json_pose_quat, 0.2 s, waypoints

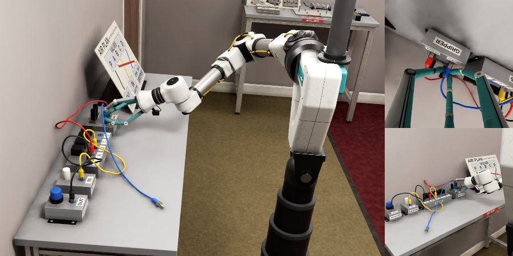R 693 -283 76, 89 5 -46, -3 100 6, 12, tips 0 -21 199, 6 5 198, -5 5 198. Base. Camera 285 1251 894, 5 -88 -47, -99 -9 7
{"arm": {"position": [0.693, -0.283, 0.076], "rotation": [0.521, 0.002, 0.853, 0.031], "gripper": 0.012, "thumb": [0.000, -0.021, 0.199], "index": [0.006, 0.005, 0.198], "middle": [-0.005, 0.005, 0.198]}, "base": [0.000, 0.000, 0.000]}

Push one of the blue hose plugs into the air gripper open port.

{"arm": {"position": [0.694, -0.287, 0.080], "rotation": [0.406, -0.005, 0.914, 0.022], "gripper": 0.015, "thumb": [0.000, -0.023, 0.199], "index": [0.008, 0.006, 0.198], "middle": [-0.008, 0.006, 0.198]}}
